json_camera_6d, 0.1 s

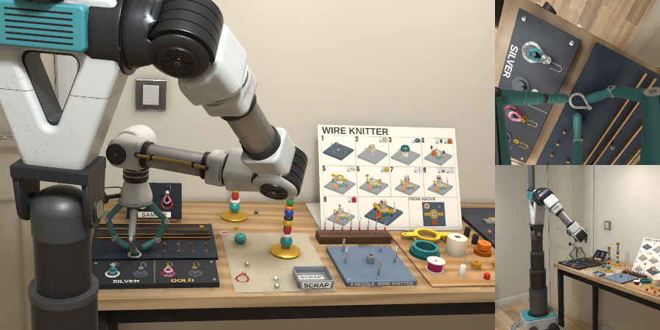R -274 228 1473, -7 95 29, -7 -30 95, 34, tips 0 -23 167, 20 12 167, -20 11 168. Base. Camera 720, 7 -94 -33
{"arm": {"position": [-0.274, 0.228, 1.473], "rotation": [-0.995, -0.042, -0.090, -0.074, -0.296, 0.952], "gripper": 0.034, "thumb": [0.000, -0.023, 0.167], "index": [0.020, 0.012, 0.167], "middle": [-0.020, 0.011, 0.168]}, "base": [0.000, 0.000, 0.000]}

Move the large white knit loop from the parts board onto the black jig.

{"arm": {"position": [-0.275, 0.238, 1.478], "rotation": [-0.995, -0.043, -0.090, -0.074, -0.298, 0.952], "gripper": 0.034, "thumb": [0.000, -0.023, 0.168], "index": [0.021, 0.012, 0.168], "middle": [-0.020, 0.011, 0.168]}, "base": [0.000, 0.000, 0.000]}
